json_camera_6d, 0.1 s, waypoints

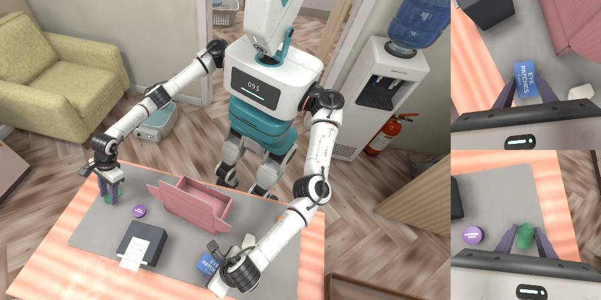R -452 183 900, -23 78 58, -82 -48 32, 49. L -40 392 765, -32 40 86, 57 -65 51, 53. Base. Camera 875, 4 -60 -80
{"right": {"position": [-0.452, 0.183, 0.900], "rotation": [-0.525, 0.399, -0.752, -0.818, -0.480, 0.316], "gripper": 0.049}, "left": {"position": [-0.040, 0.392, 0.765], "rotation": [-0.757, -0.653, 0.017, 0.568, -0.645, 0.510], "gripper": 0.053}, "base": [0.000, 0.000, 0.000]}

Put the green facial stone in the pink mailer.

{"right": {"position": [-0.452, 0.182, 0.900], "rotation": [-0.522, 0.394, -0.756, -0.819, -0.478, 0.316], "gripper": 0.046}, "left": {"position": [-0.040, 0.391, 0.765], "rotation": [-0.750, -0.661, 0.020, 0.577, -0.640, 0.507], "gripper": 0.051}, "base": [0.000, 0.000, 0.000]}
